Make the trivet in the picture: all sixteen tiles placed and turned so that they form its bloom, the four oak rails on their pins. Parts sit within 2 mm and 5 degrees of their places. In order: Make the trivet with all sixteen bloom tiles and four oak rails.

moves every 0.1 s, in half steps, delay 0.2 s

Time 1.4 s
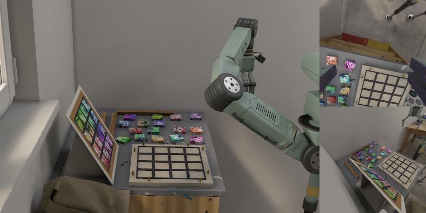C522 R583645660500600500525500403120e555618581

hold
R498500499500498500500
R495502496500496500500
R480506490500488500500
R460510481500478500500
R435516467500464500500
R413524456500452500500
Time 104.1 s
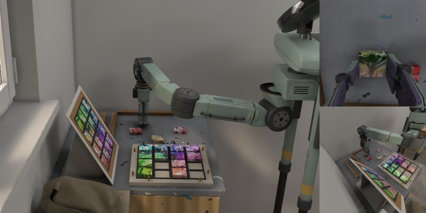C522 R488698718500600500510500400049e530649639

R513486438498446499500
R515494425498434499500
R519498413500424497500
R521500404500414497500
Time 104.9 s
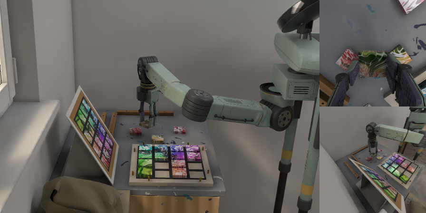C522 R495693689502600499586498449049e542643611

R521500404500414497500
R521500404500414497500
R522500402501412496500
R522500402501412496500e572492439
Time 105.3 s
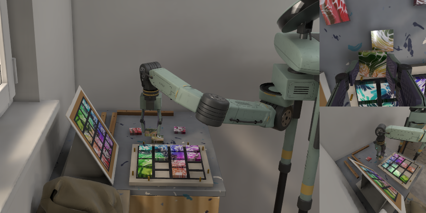C522 R499693668503600501600497509049e555640596

R522500402501412496500e572494446
R520498401500410497500
R520498405501414498500
R520500408501418498500
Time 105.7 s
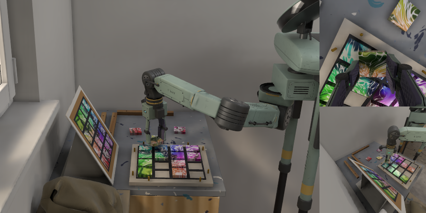C522 R504693648504600504574494567049e571638584

R519500413501424498500
R515500425501432498500
R513500438501444498500
R510504453500458500500
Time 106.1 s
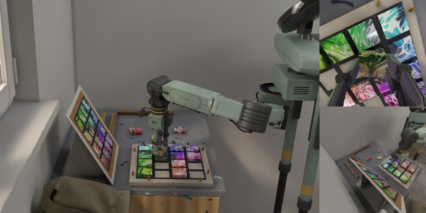C522 R508693629502600507527493596049e585635577

R508508469500472500500
R505510484500484500500
R501508491500492500500
hold
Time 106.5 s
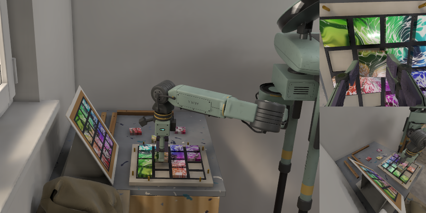C522 R510694621500600508499492600049e591635575

hold
hold
R500510500
R502520501
R502524501
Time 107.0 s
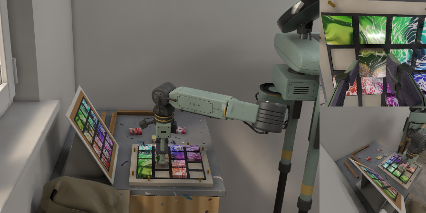C522 R510695620500600508497492600049e591635575

R500520500
R500512500
R500506500
hold
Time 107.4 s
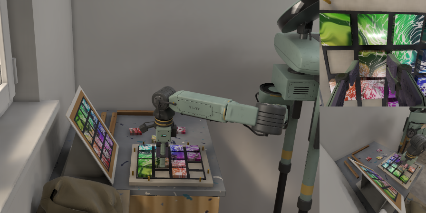C522 R510699620500600508497492600049e591637575

hold
R500502500500500500510
R500500500500500500509
hold
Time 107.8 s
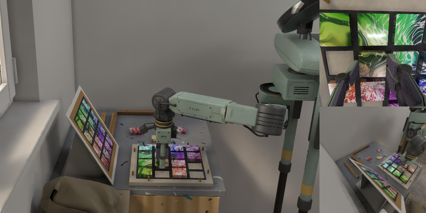C522 R510700620500600508497492600049e591637574

R500500500
R500500500
R500490500
R499480502
R497476508500504500500
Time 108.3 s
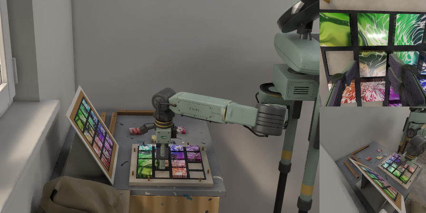C522 R510700620500600508497492600058e591637575

R492480521500512500500
R483486547498526499500
R473494574497540500500
R462500603497552500500
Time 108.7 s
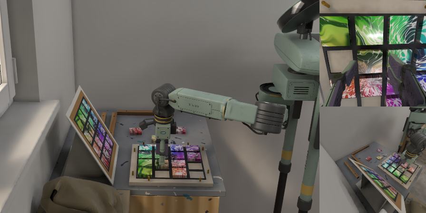C522 R509695623500600508503492600058e587635576

R454502620497562500500
R452500626496566502500
R453500629498568503500
R454500630498568503500
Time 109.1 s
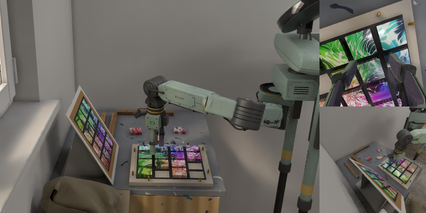C522 R501695644503600505540494591058e567636587

R453500629498568503500
R450500632498568506500
R452502626499566504500
R456508619499562504500
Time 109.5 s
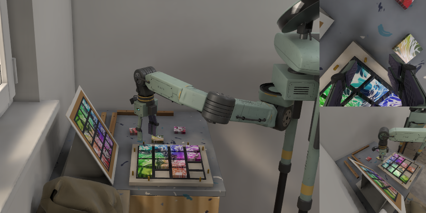C522 R491695671503600502579497562058e548638605

R460514609499556504500
R470522582499542504500
R479526552500528503500
R488522523502516504500
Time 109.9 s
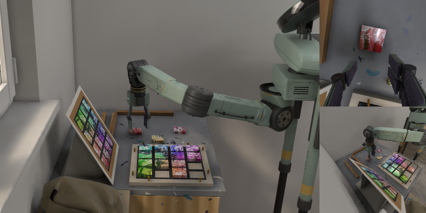C522 R483697695501600500597499523058e536642625

R493512510
hold
R500502500
hold
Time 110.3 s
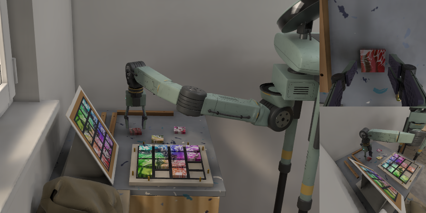C522 R480701700500600500599500513058e534644627

hold
R500510500
R500520500
R501524498
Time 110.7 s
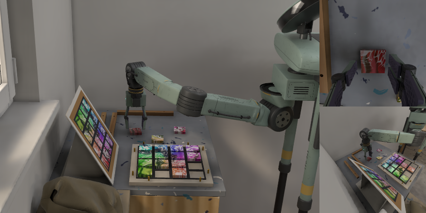C522 R481701700500600500599500514058e534644627

R500518500
R500512500
R500506500498500499460
R500502500498498499460
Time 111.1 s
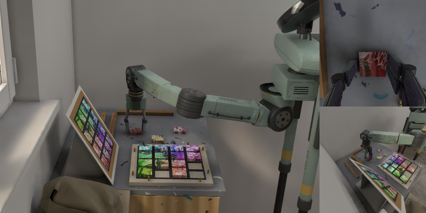C522 R481705700500600500599500514058e534646627

R500500500500500500460
R500500500500500500460
R500500500500500500490
R500500500500500500490
